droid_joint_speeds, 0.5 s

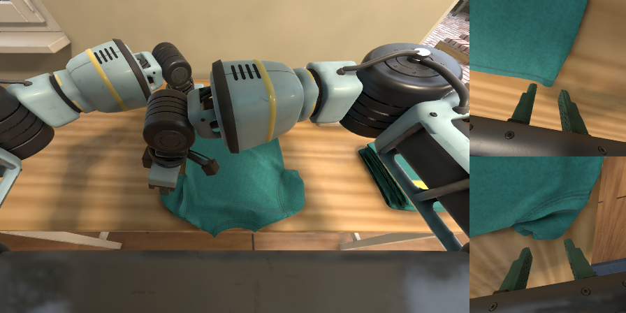R joints 127 -2 -96 98 91 -63 11, 383 168 879, 0 35 -94, -100 0 0, 49. L joints 119 27 -90 79 72 -76 54, 668 148 860, 35 0 -94, 1 100 0, 33. Torso joints 346. Base. Head 0 55. Camera 206 0 1236, 57 0 -82, 0 -100 0

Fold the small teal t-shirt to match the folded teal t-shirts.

[-0.12, -0.07, -0.12, -0.07, -0.14, 0.10, 0.02, 0.56, -0.08, -0.07, -0.03, -0.11, -0.04, 0.08, -0.02, 0.70, 0.005, 0.000, 0.000, 0.000, 0.00, 0.00]
